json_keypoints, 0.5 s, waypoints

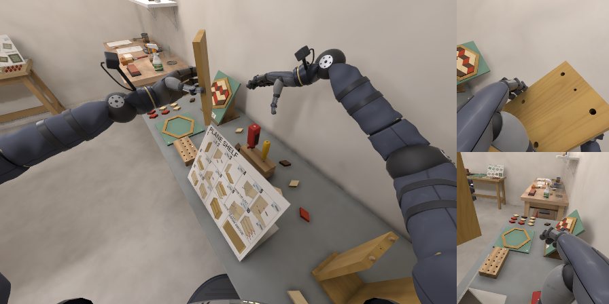R 660 -108 372, -15 55 -82, 88 45 14, 96, tips 15 -32 110, 21 126 111, 4 127 112, -12 127 108, -30 122 87. L 586 70 475, -1 -100 4, -100 1 -1, 96, tips 15 10 121, 20 -119 116, 4 -120 116, -13 -119 114, -28 -111 97. Base. Head 0 47. Camera 131 0 672, 68 0 -73, 0 -100 0
{"right": {"points": [677.8, -173.9, 470.9, 608.7, -134.0, 364.1, 711.3, -82.3, 380.0], "thumb": [14.9, -31.9, 110.2], "index": [21.0, 125.9, 110.7], "middle": [3.8, 127.0, 111.7], "ring": [-12.3, 127.3, 107.5], "little": [-29.8, 122.0, 86.9]}, "left": {"points": [587.5, 190.1, 469.8, 528.5, 70.7, 474.5, 644.5, 69.7, 475.1], "thumb": [15.0, 10.4, 121.3], "index": [20.4, -118.8, 115.9], "middle": [3.8, -119.5, 116.0], "ring": [-12.9, -119.2, 114.0], "little": [-28.3, -111.4, 97.3]}, "base": [0.0, 0.0, 0.000], "head": [0.000, 0.821]}

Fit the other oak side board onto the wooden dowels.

{"right": {"points": [657.6, -196.3, 502.4, 583.3, -116.2, 426.1, 693.1, -82.7, 442.6], "thumb": [15.0, -32.5, 109.8], "index": [21.0, 126.2, 110.5], "middle": [3.9, 126.9, 111.8], "ring": [-12.4, 127.4, 107.4], "little": [-29.9, 122.6, 87.4]}, "left": {"points": [594.3, 152.2, 494.6, 535.3, 32.6, 494.6, 651.3, 31.7, 494.8], "thumb": [16.6, -14.2, 124.5], "index": [21.3, -105.5, 121.5], "middle": [4.2, -114.4, 117.8], "ring": [-13.8, -115.0, 116.0], "little": [-28.3, -111.6, 97.5]}}
